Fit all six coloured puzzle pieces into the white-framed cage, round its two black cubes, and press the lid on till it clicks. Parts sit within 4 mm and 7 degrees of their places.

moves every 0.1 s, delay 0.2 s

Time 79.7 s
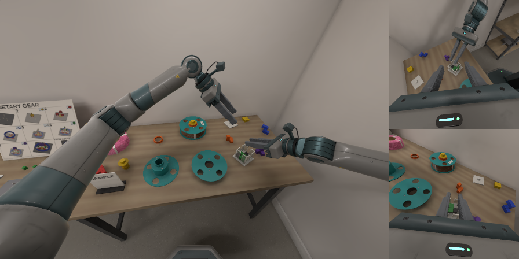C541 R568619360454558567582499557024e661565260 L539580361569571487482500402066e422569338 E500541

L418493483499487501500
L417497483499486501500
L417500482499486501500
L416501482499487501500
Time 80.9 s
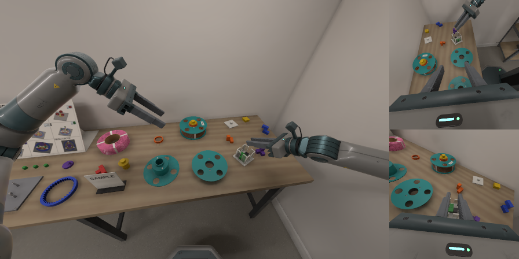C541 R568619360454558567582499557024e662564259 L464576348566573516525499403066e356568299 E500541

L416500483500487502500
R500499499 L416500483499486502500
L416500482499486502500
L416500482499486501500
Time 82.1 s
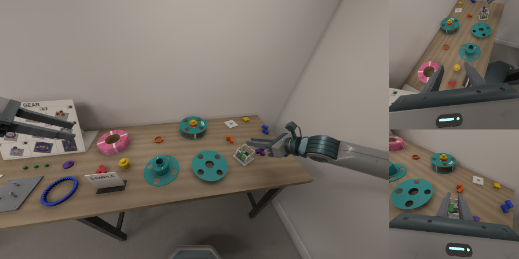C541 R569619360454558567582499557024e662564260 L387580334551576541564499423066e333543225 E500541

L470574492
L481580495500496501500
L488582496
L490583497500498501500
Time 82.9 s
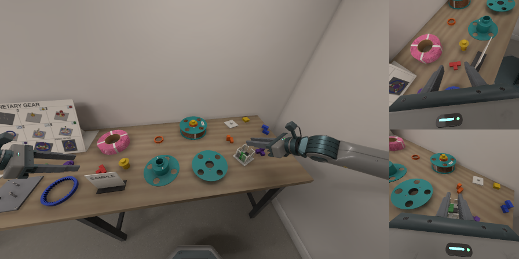C541 R569619360454558567582499557024e663564260 L373626332547576545570499428066e333543222 E500541

L504538503
L504524502
hold
L502505500
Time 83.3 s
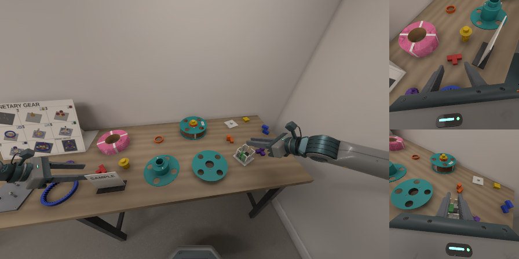C541 R569619360454558567582499557024e663564260 L373641333547576545570500429066e333548228 E500541

hold
hold
hold
hold
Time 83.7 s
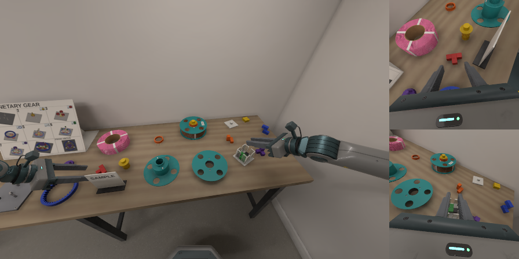C541 R569619360454558567582499557024e663564260 L373642333546576545570500429066e332549229 E500541

hold
hold
R501499499
R502499499 L502498499
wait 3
R501500499
hold
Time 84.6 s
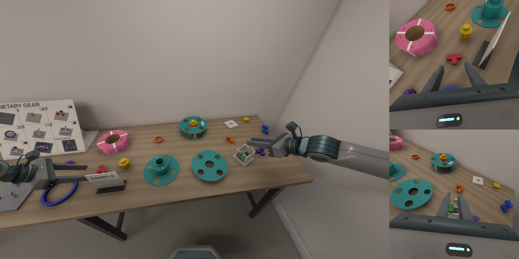C541 R569619360454558567582499557024e663564259 L374642333546576545570500429066e332549229 E500541

hold
L503504502500500500468
L507509504500500501500
L511514508
R500499499 L513517509
L512516509
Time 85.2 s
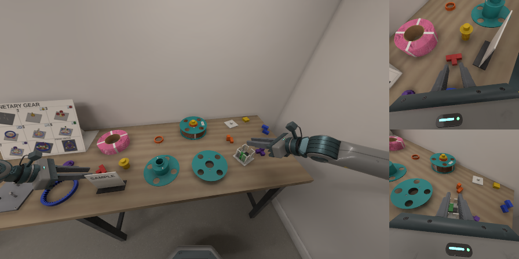C541 R569619360454558567582499557024e663564259 L375644334546576545570500429034e332550231 E500541

L509514507
L506508505
L503504502
hold
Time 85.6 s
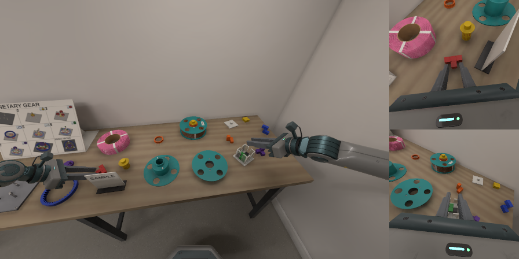C541 R569619360454558567582499557024e663564259 L378649337546577545570500429034e332553235 E500541

hold
hold
R501499499500500501540 L501499499500500500482
R501499499500500501540
R501499499500500500540
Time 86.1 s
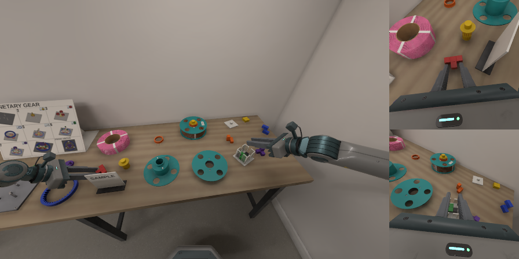C541 R569619360454558567582499557025e663564259 L379650337546577545570500429028e332554235 E500541

R500500499
hold
L500499499500500500496
R498498499499501501500 L500496500
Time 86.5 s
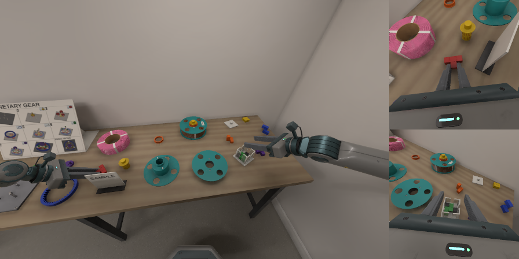C541 R569619360454558567582499557065e663564259 L379649337546577545570500429019e332554235 E500541

R495496498496502503500 L500490500
R488492498491504506500e496496514 L500478500
R479488497484507509500e494493524 L501463499500499500500
R469483496476510513500 L504447500499499499500
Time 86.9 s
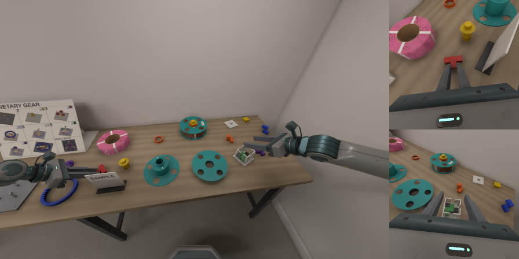C541 R568618360454559566583503556065e662564260 L379647337546577545570500429019e332553235 E500541

R460478494469513516500 L508434500499498497500
R454474492464515518500 L517428502498497494500e501489484
R450471491462516520500 L530429503496496491500
R448470491461517520500 L547442505493495486500
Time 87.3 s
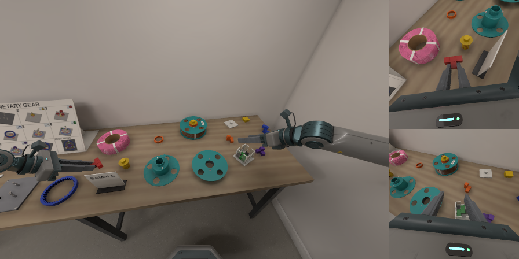C541 R557612359451569553586531540065e658561273 L381630337546576545572498430019e332548229 E500541

R447469491461517521500 L564461506490495481500
R447468491460517521500 L577479508487494478500
R446467491460517521500 L584489509486493476500
R447467491461516521500 L587494509485493476500
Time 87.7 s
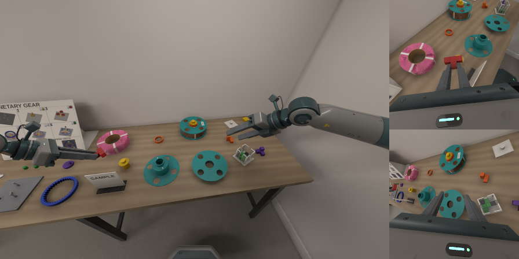C541 R541603357442575533580559505065e651559288 L397616339556572541574479436019e332550232 E500541

R448467492462516520500 L587495509485493476500
R452472493467514518500e475498531 L587495508485493477500
R456481495473512515500 L586493509485493480500
R463493497481508510500 L585491509485493485500e513531558
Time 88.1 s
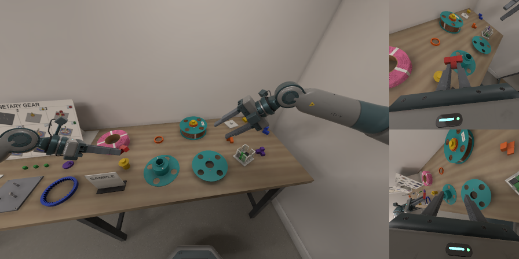C541 R525594355430571513564569466065e643557299 L424614342570562535570452447019e333559246 E500541

R472501498 L584489509485493490500
R482505499495502503500 L583487509485494495500
L582486509485494499500
L581485509484495502500
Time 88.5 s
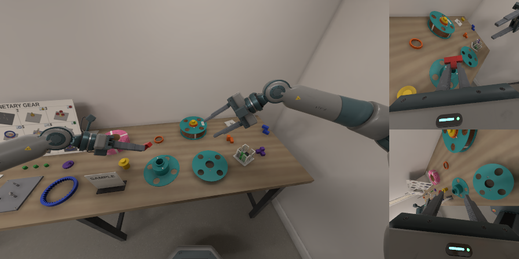C541 R515593354425566507555567450065e637558305 L449612345576558530565435461019e338569265 E500541

L581484508484495504500e548509590
L579484508484495504500e555502589
L577484508485495505500
R500499499 L570485507486495505500
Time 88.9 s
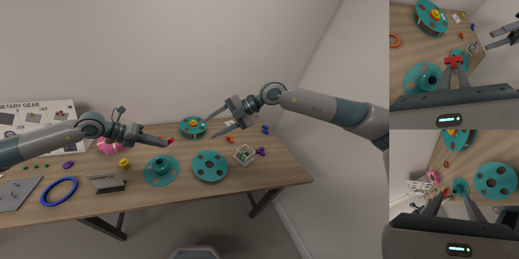C541 R514594354425566507554567450065e637558306 L474608347573565523569431476019e351573291 E500541

L561486506488495505500
L547489505491495504500
L533491503494496503500
L520494501497497502500
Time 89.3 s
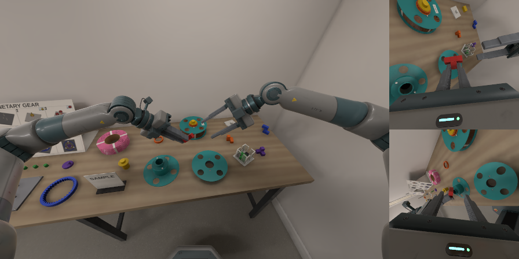C541 R513593354425566507554567450065e636558305 L494603350568571517573433489019e369571312 E500541

L510496500
hold
hold
hold
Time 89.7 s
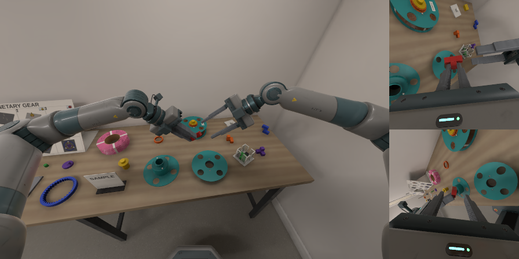C541 R513593354425566507554567450065e636558305 L499602350566573517575434493019e374569317 E500541

R495504500500500500461
R490509501
R483515502500501500500
R479517503
R480516502
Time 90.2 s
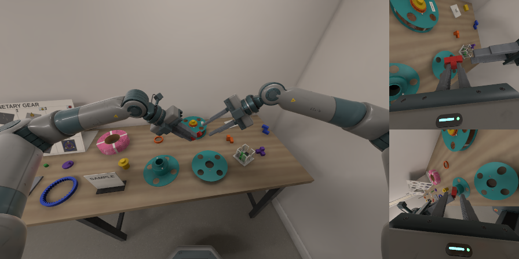C541 R512595354425566507554567450026e635559307 L499602350566573517575434493019e374569317 E500541

R483513501
hold
R494504499
hold
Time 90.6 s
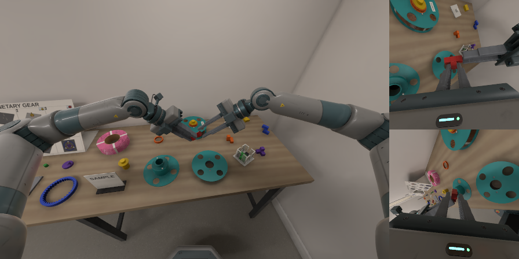C541 R506600355425566508554567449026e631561310 L499602350566573517575434493019e374569317 E500541

hold
hold
hold
hold
R500499499500500500488
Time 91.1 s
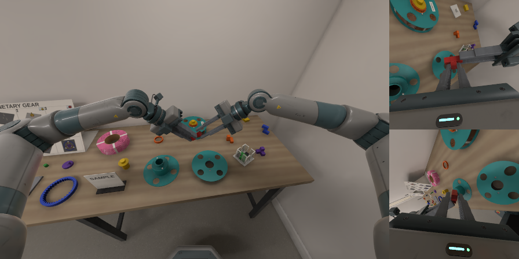C541 R505601355425566508554567449026e631561311 L499602350566573517575434493019e374569317 E500541

hold
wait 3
R500499499500500500495
hold
hold
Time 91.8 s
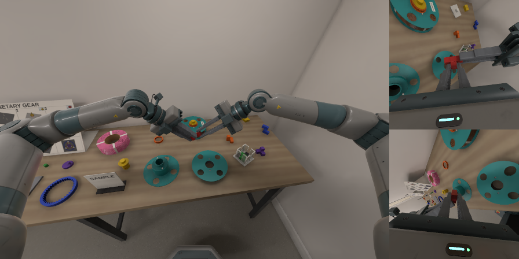C541 R505601355425566508554567449018e631561311 L499602350566573517575434493019e374569317 E500541

L500499498500500500511
hold
hold
hold
L497497499
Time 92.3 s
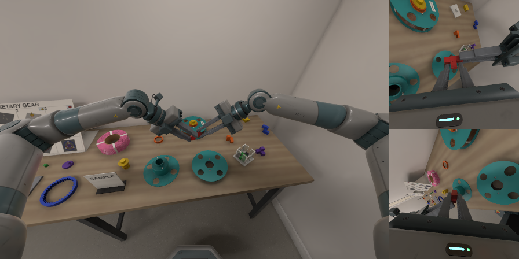C541 R505601355425566507554567449018e631561311 L499602350566573517575434493030e374569317 E500541

L494493498
L487484496500500501500
L479473492501501502500
R502499498500499499500 L484473491504504505500
R506500499501497498500 L501482491509508509500
